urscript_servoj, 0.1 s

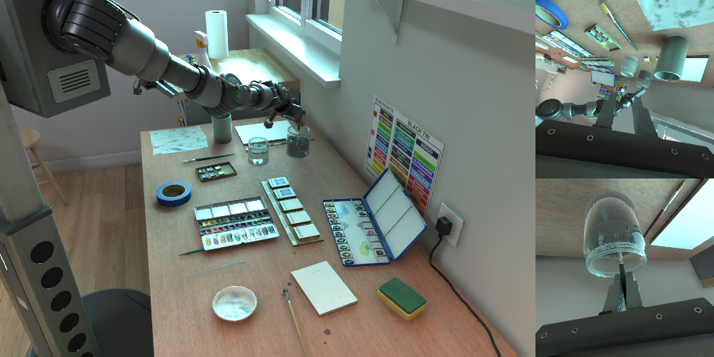R joints 49 12 -33 34 -9 -36 44, 806 -319 126, 69 -12 -72, 17 99 -1, 6. L joints 41 26 -34 72 -70 6 29, 582 104 222, 12 -87 -47, 98 18 -9, 26. Torso joints 853. Base. Camera -455 -1044 786, 70 48 -53, 57 -82 0
servoj([0.8574, 0.2157, -0.5726, 0.5980, -0.1587, -0.6209, 0.7673]) # right
rq_move(240) # right
servoj([0.7224, 0.4512, -0.5871, 1.2526, -1.2233, 0.1050, 0.5118]) # left
rq_move(194) # left
set_torso([0.853])
set_base([0.000, 0.000, 0.0000])

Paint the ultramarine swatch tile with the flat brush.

servoj([0.8166, 0.2986, -0.5543, 0.8711, -0.2580, -0.8055, 0.8542]) # right
rq_move(255) # right
set_base([0.000, 0.000, 0.0001])
